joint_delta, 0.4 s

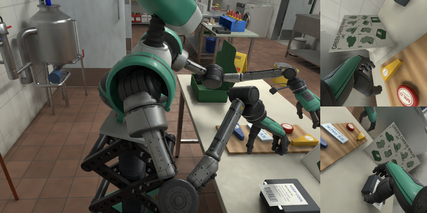R joints 37 43 -25 137 37 -99 29, 445 -167 935, 5 -13 -99, 95 30 1, 75, tips 15 2 125, 21 91 126, 4 92 125, -13 92 122, -28 92 108. L joints 66 16 -33 64 50 -67 -52, 713 117 895, 37 16 -91, -41 91 -1, 59, tips 15 -10 124, 21 -84 125, 4 -84 125, -13 -84 122, -28 -87 109. Torso joints 216. Base. Camera 177 -778 1402, -10 87 -49, 99 13 3

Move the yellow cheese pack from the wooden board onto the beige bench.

R500500500500500500500499t500500500i500500500m500500500r500500500l500501500 L481459487417510568431499t500499500i500500500m500500500r500500500l500500500 B500500500
